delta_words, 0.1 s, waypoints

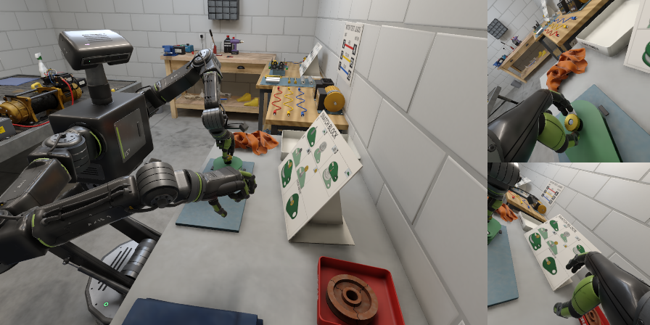R -12 392 499, 37 89 26, 71 -45 55, 70, tips 15 5 125, 24 89 125, 6 89 125, -10 40 66, -21 39 59. L -56 498 916, 0 100 0, -24 0 -97, 39, tips 15 -21 124, 23 -75 125, 6 -74 124, -10 -40 65, -22 -39 59. Base. Camera 575, 1 50 87, 100 -2 0

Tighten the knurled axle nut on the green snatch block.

R away 1 ccw 1 open 1t500500500i500500500m500500500r500500500l500500500 L right 1 ccw 15 open 6t500504501i500498501m500498501r500500501l500500501 B500500500
